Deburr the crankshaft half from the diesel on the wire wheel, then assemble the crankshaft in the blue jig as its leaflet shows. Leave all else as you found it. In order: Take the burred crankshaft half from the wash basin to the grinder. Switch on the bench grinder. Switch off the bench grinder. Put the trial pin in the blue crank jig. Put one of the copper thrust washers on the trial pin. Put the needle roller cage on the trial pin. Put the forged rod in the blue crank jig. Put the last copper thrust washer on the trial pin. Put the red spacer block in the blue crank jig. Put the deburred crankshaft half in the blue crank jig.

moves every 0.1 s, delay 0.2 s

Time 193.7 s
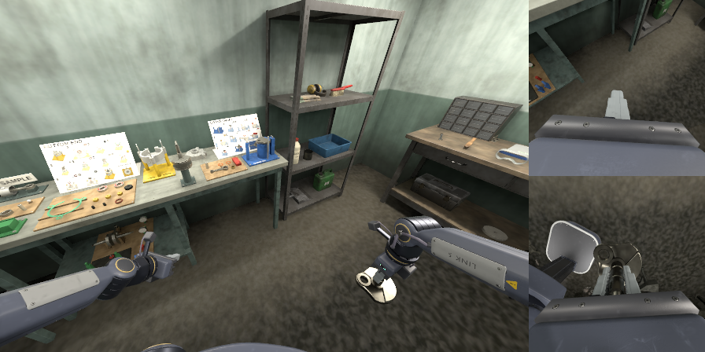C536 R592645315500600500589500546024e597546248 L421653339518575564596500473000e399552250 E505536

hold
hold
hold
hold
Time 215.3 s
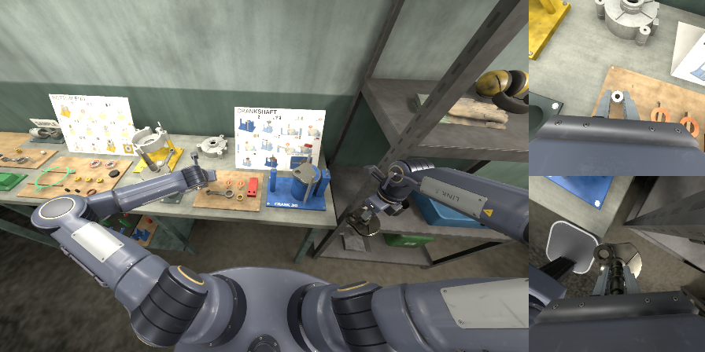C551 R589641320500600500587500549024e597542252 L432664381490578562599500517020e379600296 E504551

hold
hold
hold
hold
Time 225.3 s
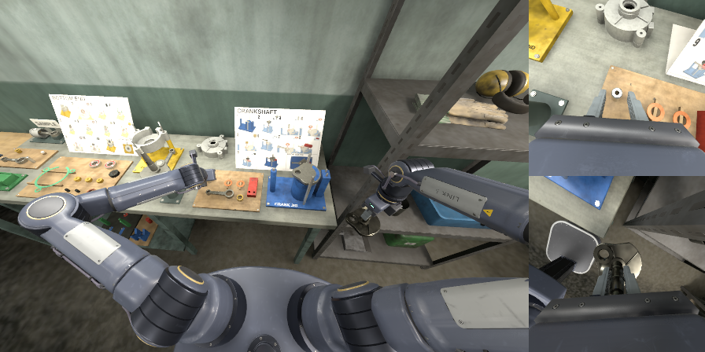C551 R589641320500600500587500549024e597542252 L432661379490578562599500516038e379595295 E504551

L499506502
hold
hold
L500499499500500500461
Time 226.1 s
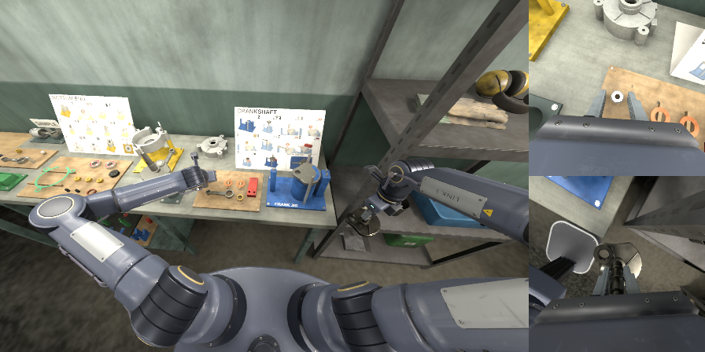C551 R589641320500600500587500549024e597542252 L432665381491577563599499516038e379599296 E504551

hold
hold
hold
hold
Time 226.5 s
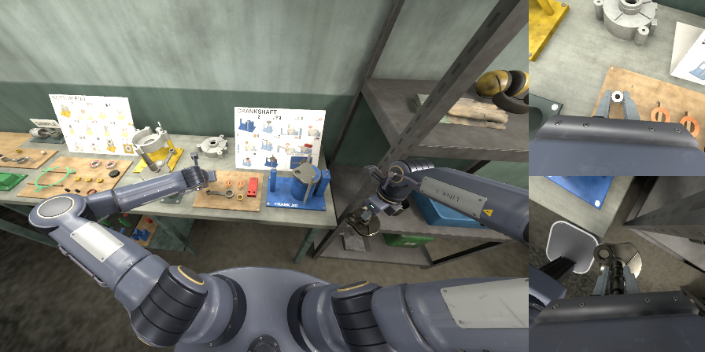C551 R589641320500600500587500549024e597542252 L432665381490577563599500516020e379599296 E504551

hold
hold
L500487499e501494499
L502474499500501501500e501486497
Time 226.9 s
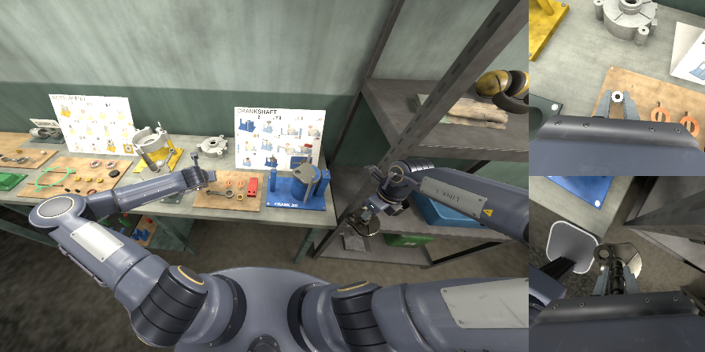C551 R589641320500600500587500549024e597542252 L432665381490577563599500516020e379599296 E504551

L508462498500505501500
L515457496501510500500
L522452495501514500500e504472490
L527451493500516500500e504475491
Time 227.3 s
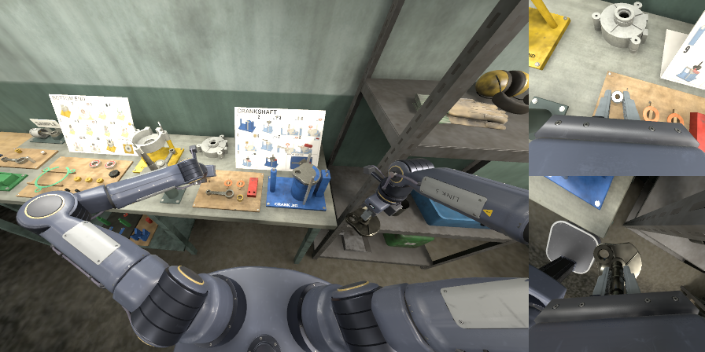C551 R589641320500600500587500549024e597542252 L434654381493577563599500511020e379594295 E504551

L531448493500518500500e506478494
L532449493500518500500e506481496
L537454493500517500500e508485503
L542461492500516500500e512489511
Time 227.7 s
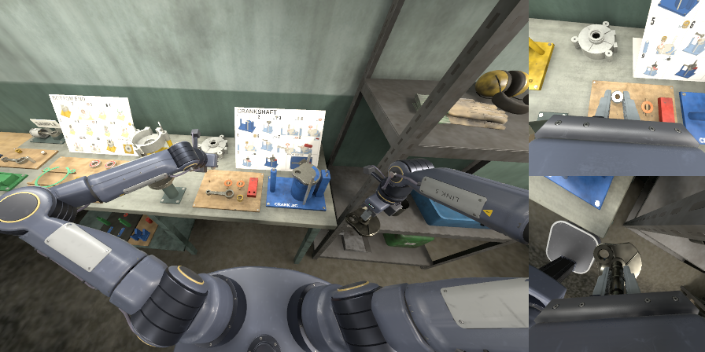C551 R589641320500600500587500549024e597542252 L445634379507577563599500488020e381583291 E504551

L549469491500514500500e516491519
L553478491500512499500e520492525
L557486492500510499500e525492530
L557493492500508500500e528494532
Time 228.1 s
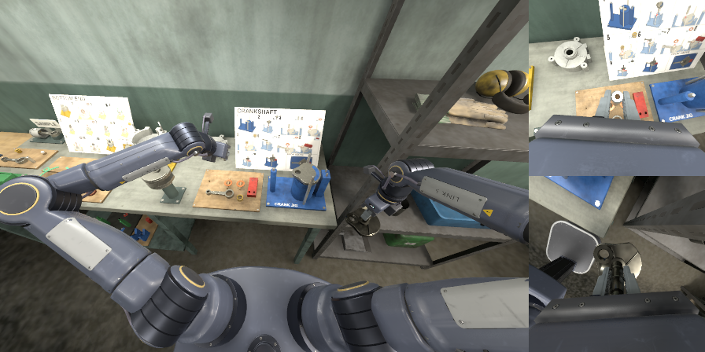C551 R589641320500600500587500549024e597542252 L463619376521577560594500467020e386577295 E504551

L556496492501507500500e531497532
L557496492501506500500e534497531
L558497492500506499500e538498531
L557497492500507499500e539499529
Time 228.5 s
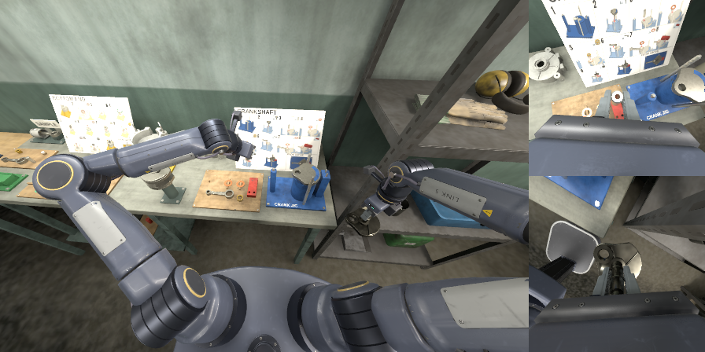C551 R589641320500600500587500549024e597542252 L487617373527577557590501456020e397575307 E504551

L557497491500507500500e541500528
L557497491501507500500e544501526
L557497492501506500500e545502523
L554498492500506499500
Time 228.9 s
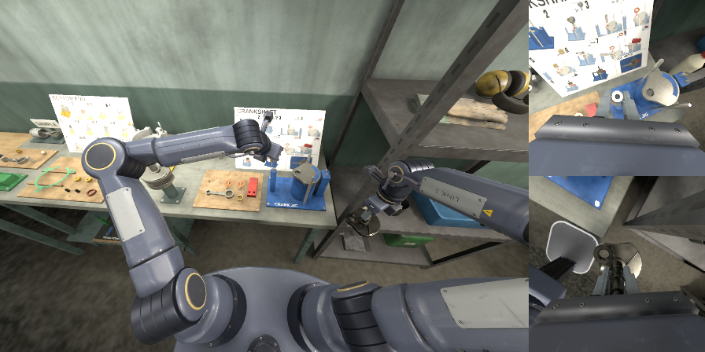C551 R589641320500600500587500549024e596542252 L508616371532577555586500449020e413574320 E504551

L545503493500505499500
L531510495500504500500
L516516497
L505519498
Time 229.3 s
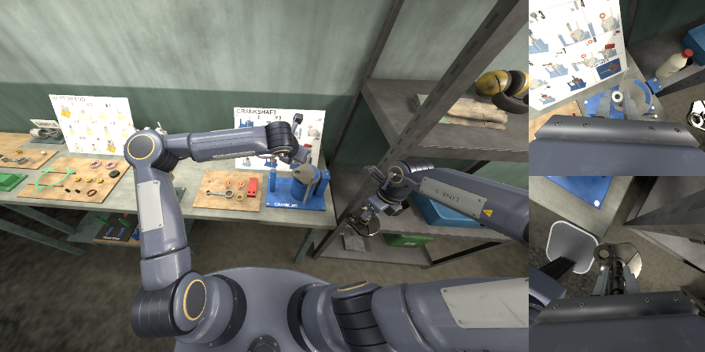C551 R589641320500600500587500549024e596542252 L531617368537577552581500442020e431575328 E504551

L498518499
L497518498e497512505
L498510498e498509504
L499503499e499505502
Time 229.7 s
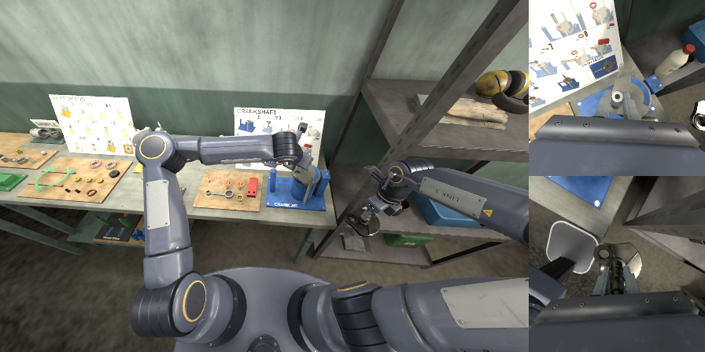C551 R589641320500600500587500549024e596542252 L534625368537577551581501441020e434578330 E504551

Le499500500
hold
hold
hold
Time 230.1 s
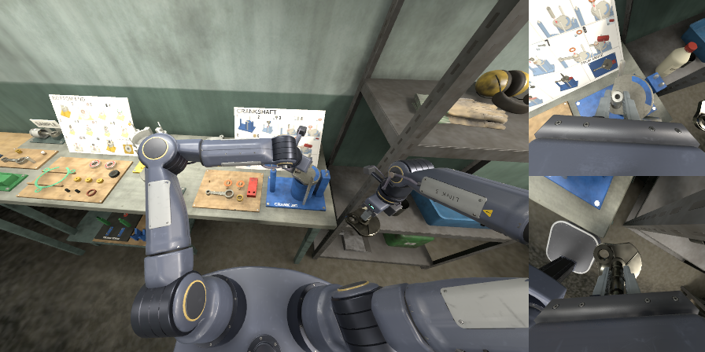C551 R589641320500600500587500549024e596542252 L534627368537577551581500441020e434580331 E504551

hold
L498499499
hold
hold
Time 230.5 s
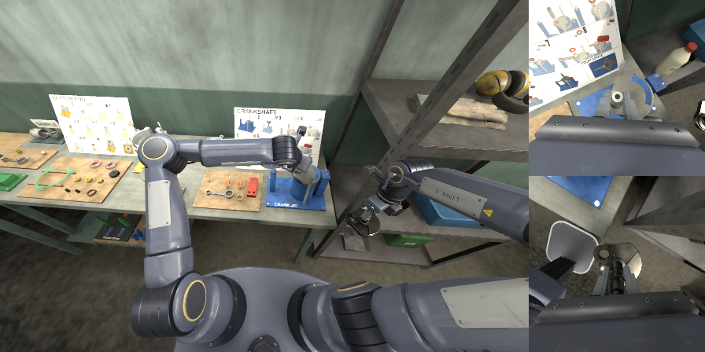C551 R589641320500600500587500549024e596542252 L534627368537577551581500441020e434580331 E504551

hold
hold
hold
hold
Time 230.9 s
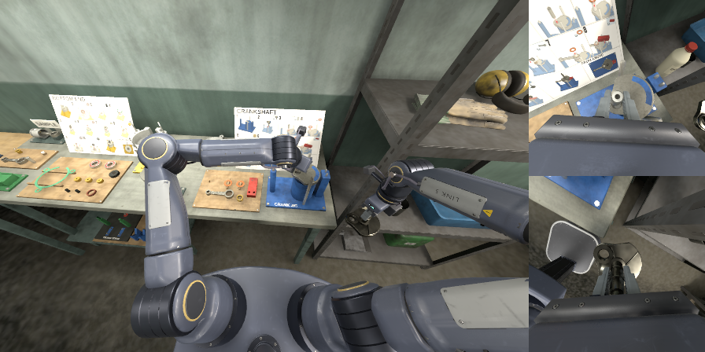C551 R589641320500600500587500549024e596542252 L534627368537577551581500441020e434580331 E504551

hold
hold
hold
hold
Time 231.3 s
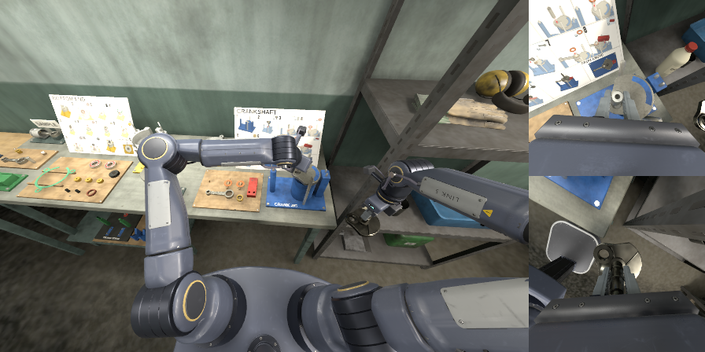C551 R589641320500600500587500549024e596542252 L534627368537577551581500441020e434580331 E504551

hold
hold
hold
hold
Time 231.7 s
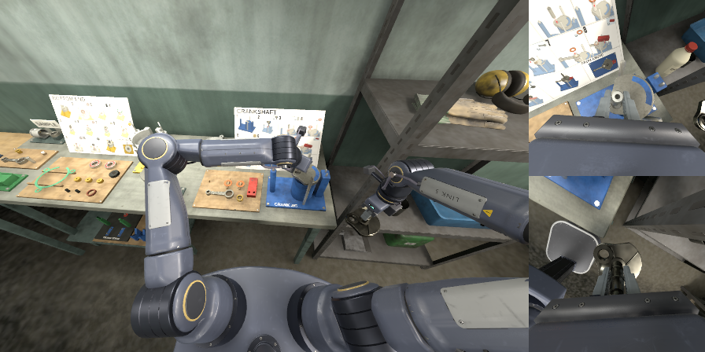C551 R589641320500600500587500549024e596542252 L534627368537577551581500441020e434580331 E504551

hold
hold
hold
hold
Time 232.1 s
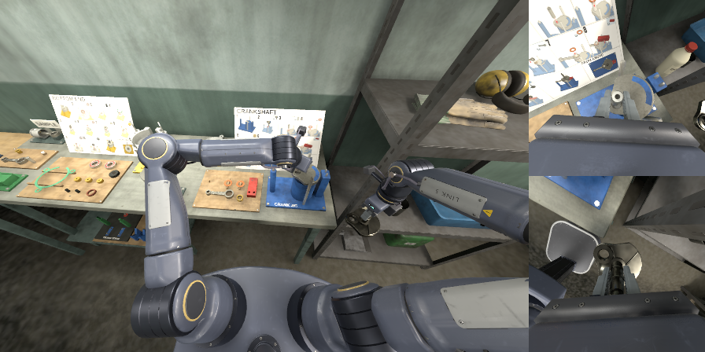C551 R589641320500600500587500549024e596542252 L534627368537577551581500441020e434580331 E504551

hold
hold
hold
hold
